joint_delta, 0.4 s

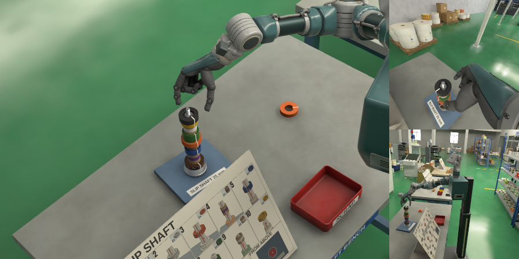R joints 56 40 -57 109 54 -62 62, 561 5 248, -7 50 -87, 99 13 -1, 42, tips 15 8 124, 15 86 125, 6 44 74, -10 40 66, -21 39 60. Torso joints 753. Base. Camera -86 976 1396, 38 -57 -73, -87 -48 -8

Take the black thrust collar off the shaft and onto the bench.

R505469477492467499531500t500500500i500499500m500500500r500500501l500500501 T499 B500500500
